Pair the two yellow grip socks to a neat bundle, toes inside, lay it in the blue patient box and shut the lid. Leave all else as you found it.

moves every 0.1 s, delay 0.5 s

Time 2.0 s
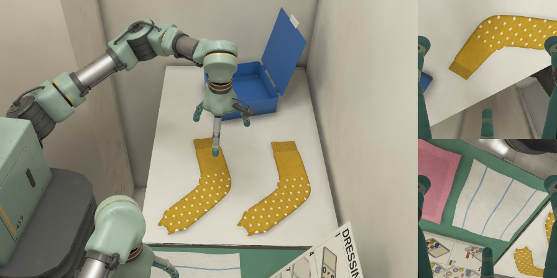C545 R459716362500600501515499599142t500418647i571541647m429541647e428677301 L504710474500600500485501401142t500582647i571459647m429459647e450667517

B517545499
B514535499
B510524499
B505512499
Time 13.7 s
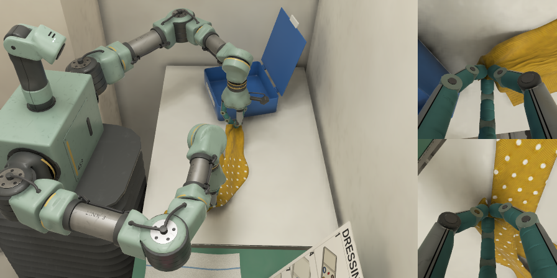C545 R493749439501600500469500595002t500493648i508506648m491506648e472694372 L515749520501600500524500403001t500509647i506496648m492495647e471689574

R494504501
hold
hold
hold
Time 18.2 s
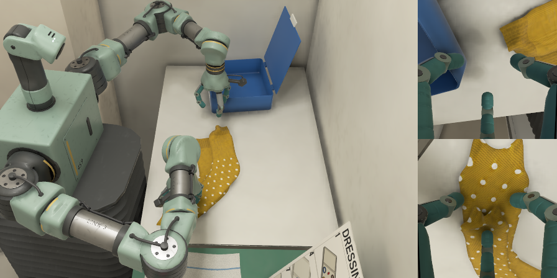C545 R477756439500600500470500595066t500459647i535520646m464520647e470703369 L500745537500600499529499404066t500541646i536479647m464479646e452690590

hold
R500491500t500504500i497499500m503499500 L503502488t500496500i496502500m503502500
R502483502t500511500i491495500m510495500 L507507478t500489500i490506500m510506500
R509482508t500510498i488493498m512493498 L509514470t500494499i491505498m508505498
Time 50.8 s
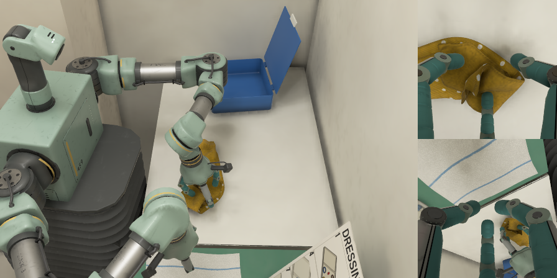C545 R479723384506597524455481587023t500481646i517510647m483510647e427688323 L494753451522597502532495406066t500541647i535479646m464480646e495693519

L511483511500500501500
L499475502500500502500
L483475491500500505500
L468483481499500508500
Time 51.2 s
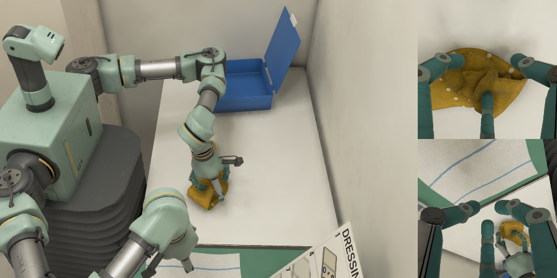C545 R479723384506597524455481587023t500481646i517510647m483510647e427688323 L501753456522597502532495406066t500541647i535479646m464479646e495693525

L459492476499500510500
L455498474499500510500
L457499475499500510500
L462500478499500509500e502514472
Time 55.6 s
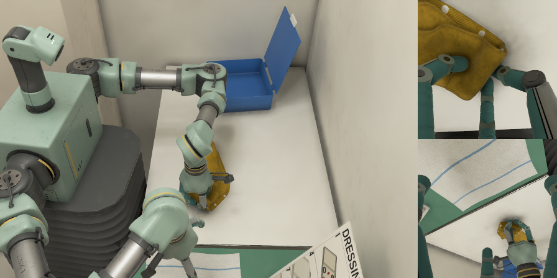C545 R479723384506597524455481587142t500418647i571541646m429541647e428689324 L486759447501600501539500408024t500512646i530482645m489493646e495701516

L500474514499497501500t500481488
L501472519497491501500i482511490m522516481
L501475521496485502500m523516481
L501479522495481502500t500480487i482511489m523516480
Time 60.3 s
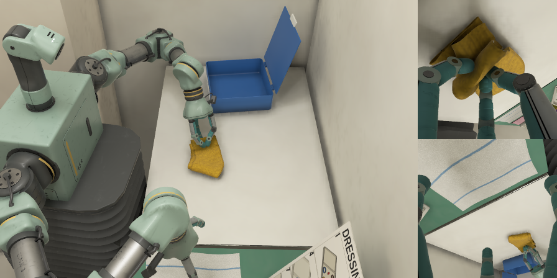C545 R479723384506597524455481587142t500418647i571541646m429541647e427688323 L491752502521588458597476499012t500506648i524486646m494494647e451716588

L502494490511530499500i505497498
L502496490509532498500
L503498489509533498500
L503499488509533498500
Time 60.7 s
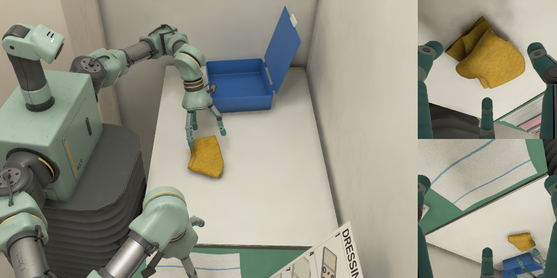C545 R479723384506597524455481587142t500418647i571541646m429541647e427688324 L490744504515594469598482491126t500571650i563464649m441465651e456711586

L504499487509532499500
L504499487509532499500
L503499487508532498500
L503500488508531498500
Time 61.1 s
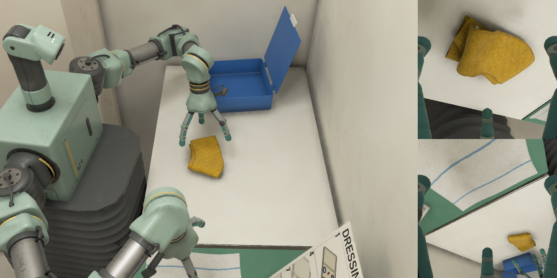C545 R479723384506597524455481587142t500418647i571541646m429541647e427688323 L491742501506597478589485457142t500582646i570459647m429459646e466706578

L503500488507529498500
L503500490507525499500
L502499491506521499500
L501499493504517499500
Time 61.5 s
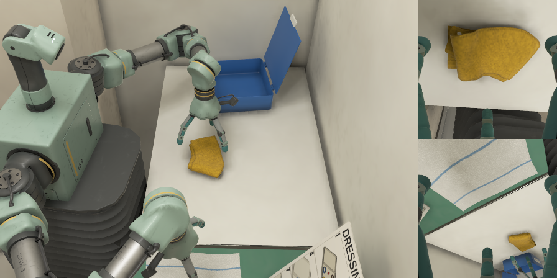C545 R479723384506597524455481587142t500418647i571541646m429541647e427688323 L492742497501599487566490426142t500582646i571459646m429459646e474702571

L501499495503513499500
L500499497502509499500
hold
L499499500
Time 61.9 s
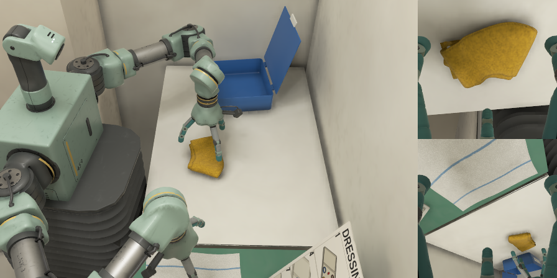C545 R479723384506597524455481587142t500418647i571541646m429541647e427688323 L493743493500600496539496408142t500582646i571459646m429459646e480697564

L499499501500500500500
hold
hold
hold
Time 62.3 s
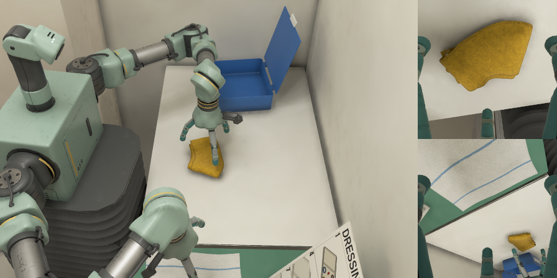C545 R479723384506597524455481587142t500418647i571541646m429541647e427688323 L494743491500600500525500403142t500582646i571459646m429459646e482694560

L497508499500504500500
L496517498500508500500
L494526497500511500500
L495530497500511500500
L496532498500508500500
L497531499
L498525500
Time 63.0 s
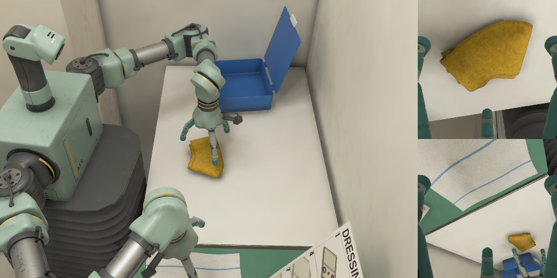C545 R479723384506597524455481587142t500418647i571541646m429541647e427688323 L494743491500600500523500403142t500582646i571459646m429459646e482694560

L499519501
L499511501
hold
hold
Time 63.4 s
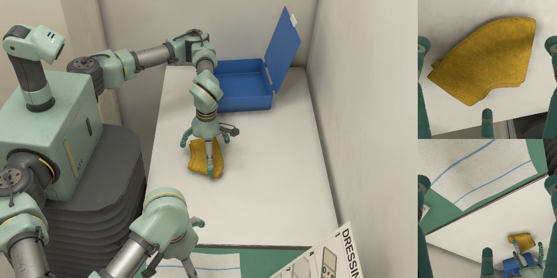C545 R479723384506597524455481587142t500418647i571541646m429541647e427688323 L493754490500600500511500401142t500582646i571459646m429459646e482701559

hold
Lt500499501m500500501
hold
Lt500490501i492505501m508505501
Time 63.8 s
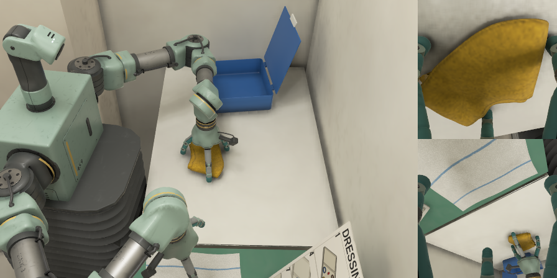C545 R479723384506597524455481587142t500418647i571541646m429541647e427688323 L492760490500600500510500401142t500583646i571459646m429459646e482704560

Lt500488500i489507500m511507500
Lt500488500i489507500m510506500
Lt500489500i489507500m511507500
Lt500491501i488507501m512507501
Lt500491501i487507501m513507501
Lt500492501i487507501m513507501
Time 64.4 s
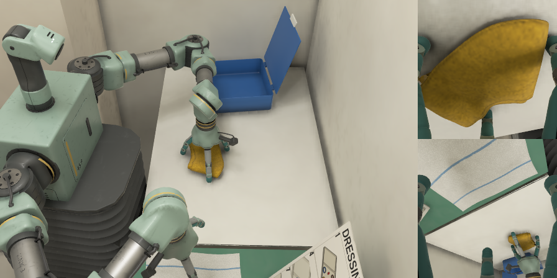C545 R479723384506597524455481587142t500418647i571541646m429541647e427688323 L492760490500600500510500401142t500582647i570459646m429459647e482704560

Lt500492500i488507501m513507501
Lt500492500i488507501m512507501
Lt500492500i488507501m512507501
Lt500492501i489506501m512507501
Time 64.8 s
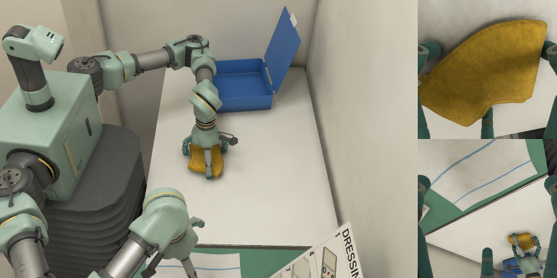C545 R479723384506597524455481587142t500418647i571541646m429541647e427688323 L492760490500600500510500401124t500571646i560466646m439465646e482704560

Lt500492500i489506500m511507500
Lt500492500i489506500m511506500
Lt500491500m511506500
Lt500492500i496503500m505503500
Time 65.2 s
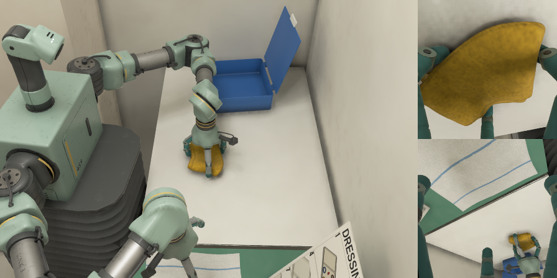C545 R479723384506597524455481587142t500418647i571541646m429541647e427688323 L492760490500600500510500401103t500561646i550471646m449470646e482704559

Lt500490500i496503500m505503500
Lt500494500i496503500
Lt500495500m504502501
Lt500495500i496503501
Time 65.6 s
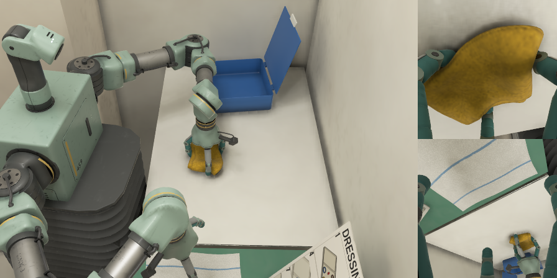C545 R479723384506597524455481587142t500418647i571541646m429541647e427688324 L492760490500600501510501401087t500554647i543475646m456475646e482704559

Lm504503501
Lt500496500
Li496502500m504502500
Lt500494499i493504499m507504499
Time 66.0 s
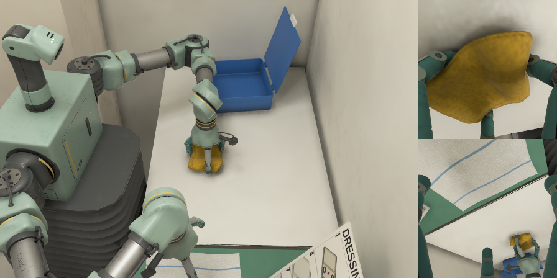C545 R479723384506597524455481587142t500418647i571541646m429541647e427688323 L492760490500600500510500401076t500546647i539477646m460477646e482704560

Lt500484496i480511495m520511495
Lt500475492i469517488m531518489
Lt500478493i474514490m526515491
L499496502t500489498i489506497m511506497
L500485503t500498502i500500503m500500503
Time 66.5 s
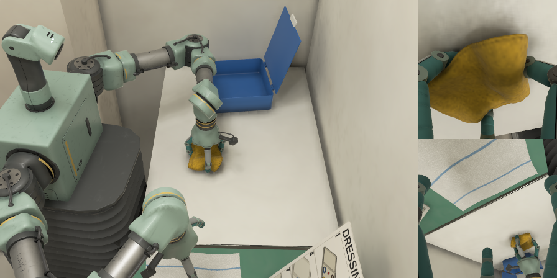C545 R479723384506597524455481587142t500418647i571541646m429541647e427688323 L492760490500600501510501401072t500542647i539478647m460477646e482704559

L502472507t500502503i503498504m497498504
L504460511t500502503i503497503m497498503
L506454518i503498503m498498503
L509453526t500501502i503498502m498498502
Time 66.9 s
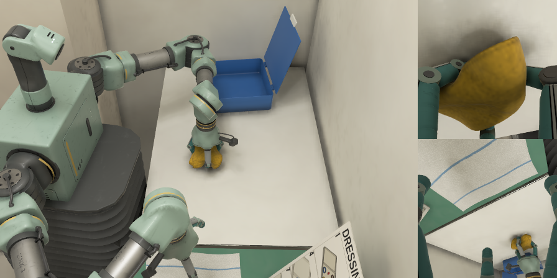C545 R479723384506597524455481587142t500418647i571541646m429541647e427688323 L492761490500600500510500401020t500520640i514492639m484492639e482704560

L512457533i502499502m498499501
L514463537i502499501m498499501
L513470535
L511475531
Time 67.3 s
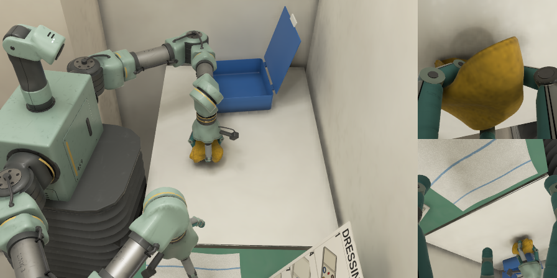C545 R479723384506597524455481587142t500418647i571541646m429541647e427688323 L493754492500600500510500401024t500521644i516491643m482490643e481700561

L508482523500500500500t500501501i501499501
L504489513
Lm499500500
hold
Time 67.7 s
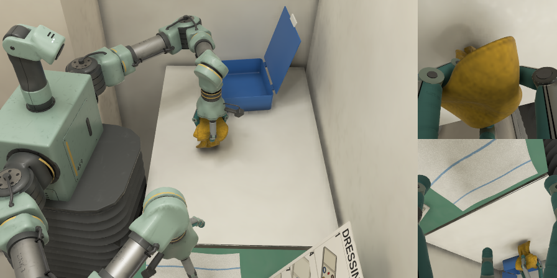C545 R479723384506597524455481587142t500418647i571541646m429541647e427688323 L497739502500600500510500401030t500522646i520489645m479488645e476690568

Lt500499500
hold
hold
hold
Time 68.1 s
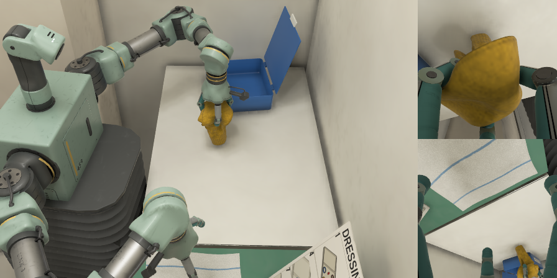C545 R479723384506597524455481587142t500418647i571541646m429541647e427688323 L500733510500600500510500401032t500523646i521488646m479488646e471686574

hold
hold
hold
hold
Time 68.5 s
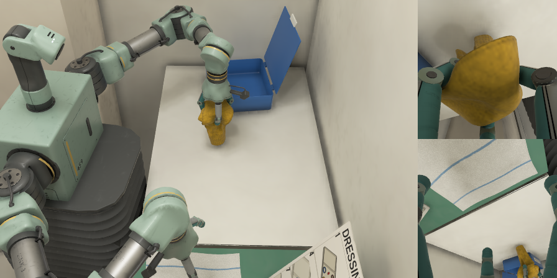C545 R479723384506597524455481587142t500418647i571541646m429541647e427688323 L500733511500600500510500401033t500523647i521488646m478487646e471686574

hold
hold
hold
hold
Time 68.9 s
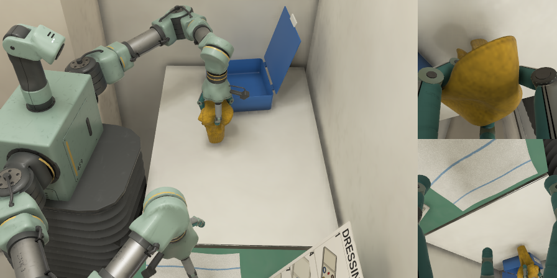C545 R479723384506597524455481587142t500418647i571541646m429541647e427688323 L500733511500600500510500401032t500522647i521488646m478487646e471686574

hold
hold
hold
hold
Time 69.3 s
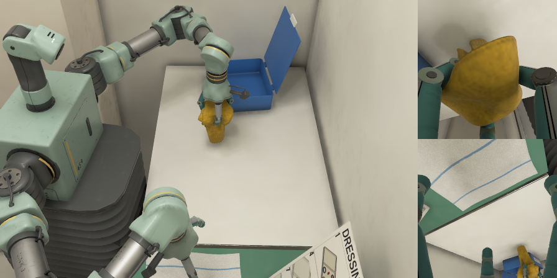C545 R479723384506597524455481587142t500418647i571541646m429541647e427688323 L500733511500600500510500401032t500522647i521488646m478487646e471686574

hold
hold
hold
hold
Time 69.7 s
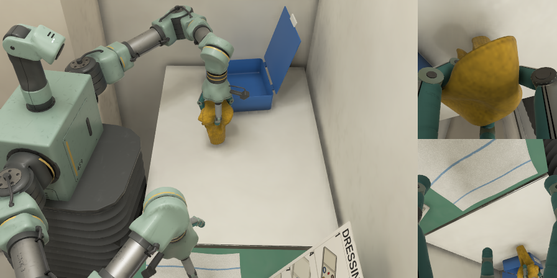C545 R479723384506597524455481587142t500418647i571541646m429541647e427688323 L500733511500600500510500401032t500522647i521488646m478487646e471686574

hold
hold
hold
hold
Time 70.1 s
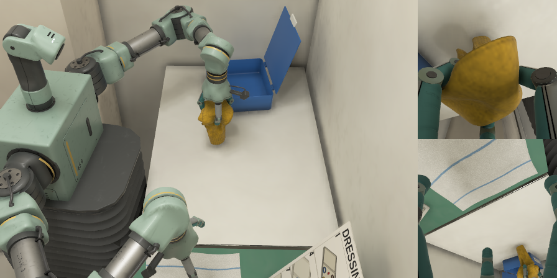C545 R479723384506597524455481587142t500418647i571541646m429541647e427688323 L500733511500600500510500401032t500522647i521488646m478487646e471686574

hold
hold
L500486504
L501472509
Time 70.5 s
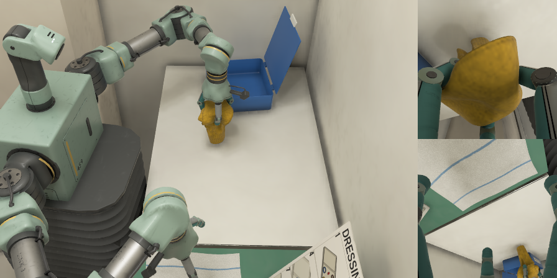C545 R479723384506597524455481587142t500418647i571541646m429541647e427688323 L500733511500600500510500401032t500522647i521488646m478487646e471686574

L502456516
L503449524
L507456538
L511469551
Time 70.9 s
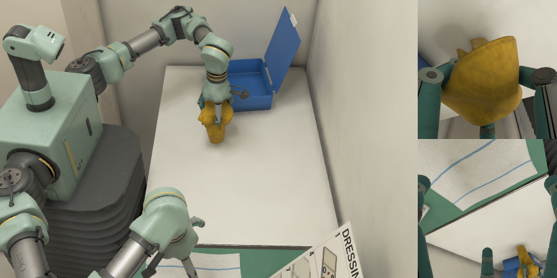C545 R479723384506597524455481587142t500418647i571541646m429541647e427688323 L500733511500600500510500401032t500522647i521488646m478487646e471685574

L514484561
L516492565
L516497567
L516499567
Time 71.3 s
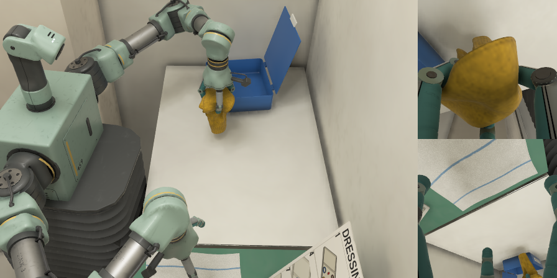C545 R479723384506597524455481587142t500418647i571541646m429541647e427688323 L501721515500600500510500401032t500522647i521488646m478487646e469679575

L516499567501501500500
L516499567
L516499567
L516499567
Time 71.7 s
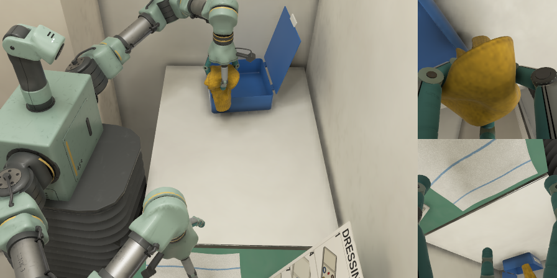C545 R479723384506597524455481587142t500418647i571541646m429541647e427688323 L506714533500600499510499401032t500522647i521488646m478487646e459675582

L516499567
L516500567
L515506564
L513516557
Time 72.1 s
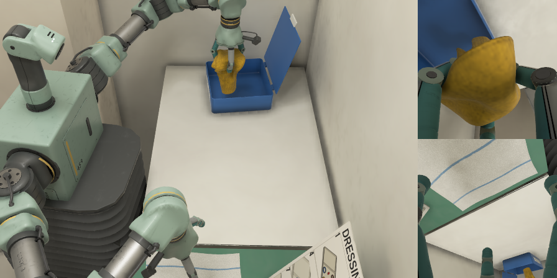C545 R479723384506597524455481587142t500418647i571541646m429541647e427688323 L512714559499600499510499400032t500522647i521488646m478487646e451676588

L509534540
L504549520
L501554503
L500551491500501499500
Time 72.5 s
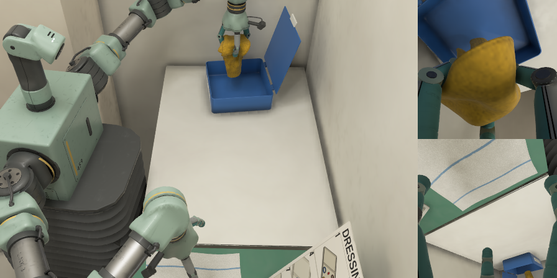C545 R479723384506597524455481587142t500418647i571541646m429541647e427688323 L517714579499600499510499400032t500522647i521488646m478487646e450675588

L500543483
L500537477
L500533474
L501532473
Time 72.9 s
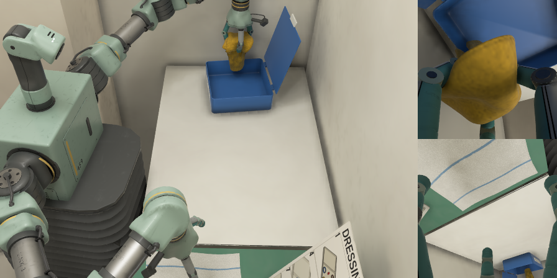C545 R479723384506597524455481587142t500418647i571541646m429541647e427688323 L521724594499600500510500400032t500522647i521488646m478487646e452679588

L501532475
L501530477
L500526482
L500519486
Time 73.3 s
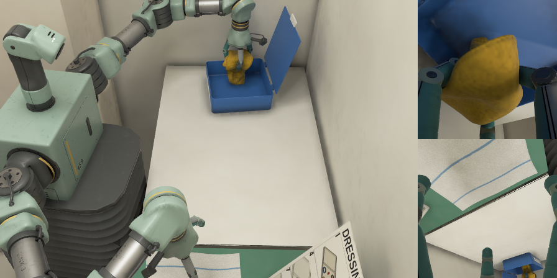C545 R479723384506597524455481587142t500418647i571541646m429541647e427688323 L522741589500600500509500400032t500522647i521488646m478487646e451687590

L499511492
L499504496
hold
hold
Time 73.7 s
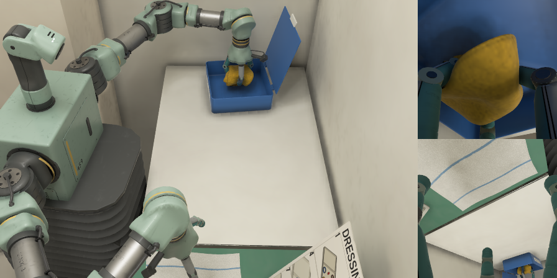C545 R479723384506597524455481587142t500418647i571541646m429541647e427688323 L522751582500600500509500400032t500522647i521488646m478487646e452691590

hold
hold
hold
hold
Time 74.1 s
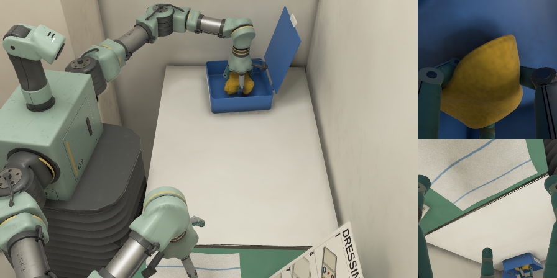C545 R479723384506597524455481587142t500418647i571541646m429541647e427688323 L523757579500600500509500400032t500522647i521488646m478487646e453693590

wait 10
Lt500501500
Lt500512503i510495503m491494503
Lt500534503i528484503m473484503
Lt500542501i539478500m462478500
Lt500537497i533481497m468482498
Lt500522497
Lt500510498
Lt500504499
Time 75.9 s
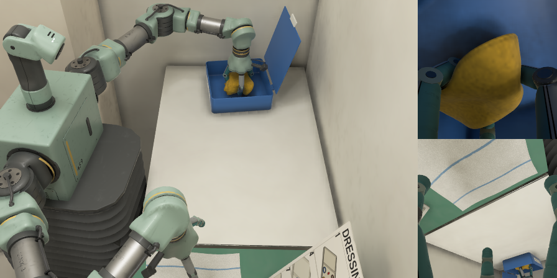C545 R479723384506597524455481587142t500418647i571541646m429541647e427688323 L523757579500600500509500400044t500529648i526485648m473485648e453693590

hold
Lt500499499
L499497499t500499500
L499486499
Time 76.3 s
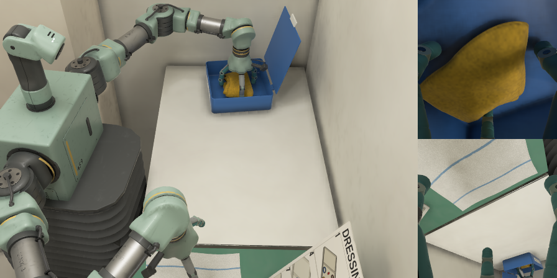C545 R479723384506597524455481587142t500418647i571541646m429541647e427688323 L523757579500600500509500400127t500572647i562464647m438465647e453693590

L499473500
L499456500
L500445500
L503439499501501499500
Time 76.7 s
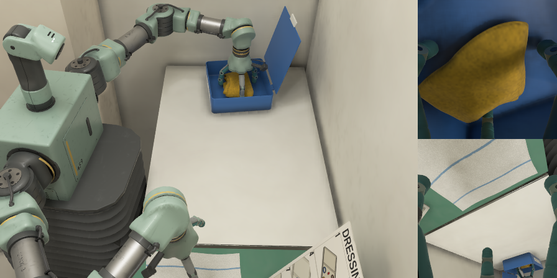C545 R479723384506597524455481587142t500418647i571541646m429541647e427688323 L523757579500600500509500400130t500573646i563464646m437464647e453693590

L506439500501502497500
L509446501503505492500
L511454501505508487500
L513460501506511483500
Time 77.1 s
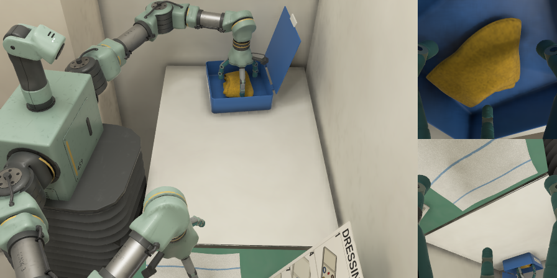C545 R479723384506597524455481587142t500418647i571541646m429541647e427688323 L523748579500600500509500400130t500573647i563464646m437464647e452690590

L515463501507512482500
L516464502507512482500
L517465502507512482500
L518465502507512481500
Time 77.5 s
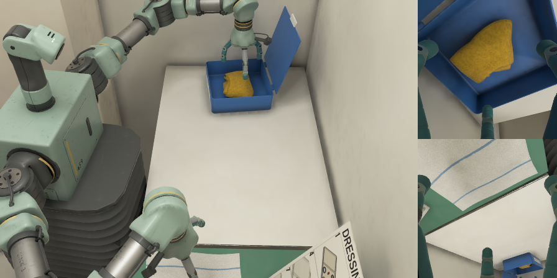C545 R479723384506597524455481587142t500418647i571541646m429541647e427688323 L526727579508600502504502400130t500573647i563464646m437464647e453682589

L518465502507512481500
L518465502507512481500
L518466502506512481500
L517468502506511482500
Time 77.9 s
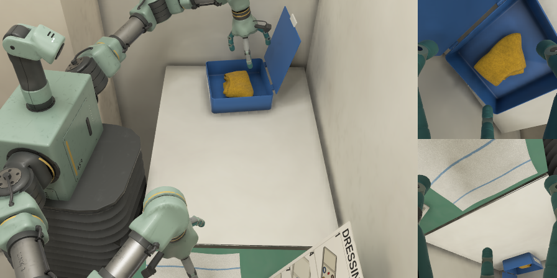C545 R479723384506597524455481587142t500418647i571541646m429541647e427688323 L532715580529595508491510401130t500573647i563464646m437464647e449680590

L515470502506511484500
L513473502505509486500
L511477501504508488500
L509481501503506490500
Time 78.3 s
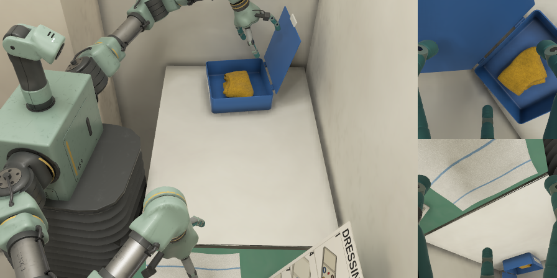C545 R479723384506597524455481587142t500418647i571541646m429541647e427688323 L539705581547588509482520404130t500573647i563464646m437464647e447680591

L507486501503505492500
L504490501
L501494500
hold
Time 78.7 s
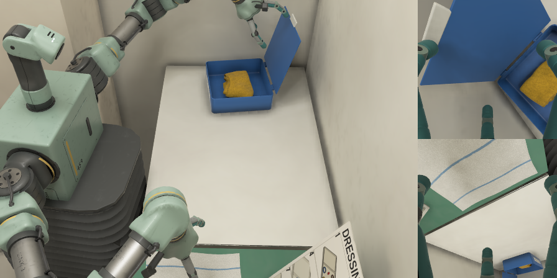C545 R479723384506597524455481587142t500418647i571541646m429541647e427688323 L544695582563577508475530408130t500573647i563464646m437464647e445681592

hold
hold
hold
hold
